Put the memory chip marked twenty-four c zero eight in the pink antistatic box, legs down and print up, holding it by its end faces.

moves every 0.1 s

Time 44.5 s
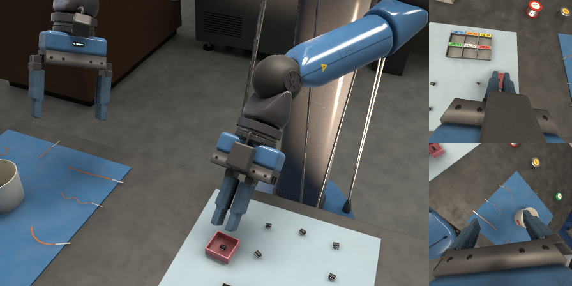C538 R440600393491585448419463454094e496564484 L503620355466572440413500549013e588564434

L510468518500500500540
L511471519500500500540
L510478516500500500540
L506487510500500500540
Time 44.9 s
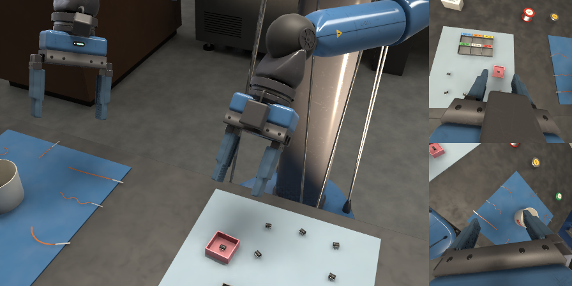C538 R440600393491585448419463454094e496564484 L508609363466572440413500549061e596564439

L502494505500500500540
hold
L500500500
hold
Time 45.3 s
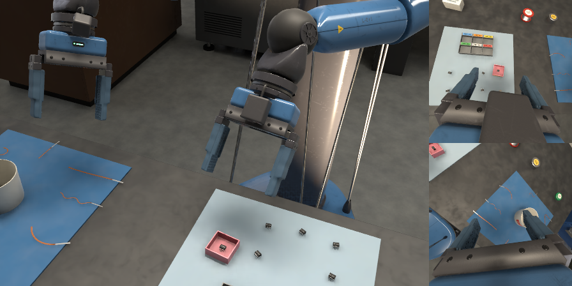C538 R440600393491585448419463454094e496564484 L508608364466572440413500549094e597564440

hold
hold
hold
hold
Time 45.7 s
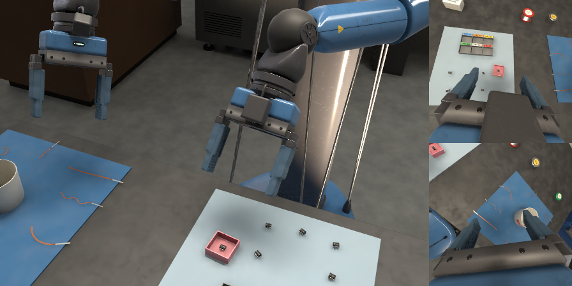C538 R440600393491585448419463454094e496564484 L508608364466572440413500549094e597564440

hold
hold
hold
hold
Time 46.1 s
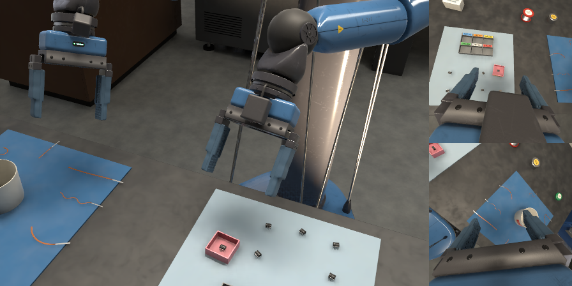C538 R440600393491585448419463454094e496564484 L508608364466572440413500549094e597564440

done
